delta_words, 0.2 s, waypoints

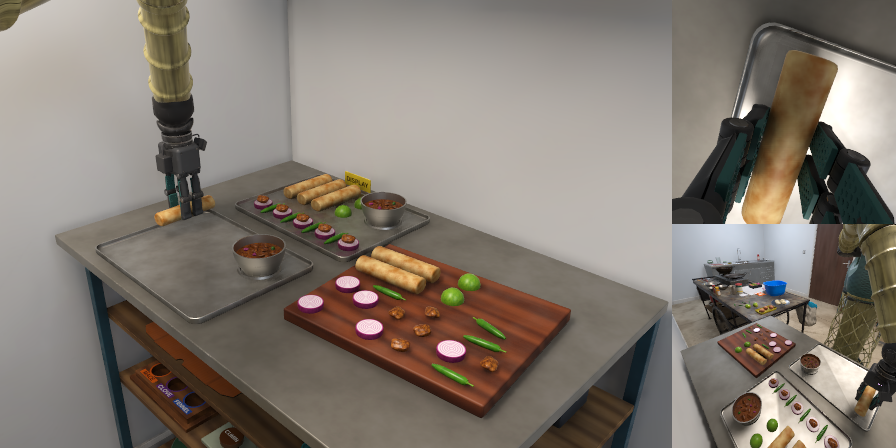R -337 580 1301, 1 100 0, 71 -1 -70, 36. Base. Camera 639, 0 43 90, 100 0 0

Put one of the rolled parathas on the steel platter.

R left 2 down 12 away 1 cw 2 close 1 B500500500
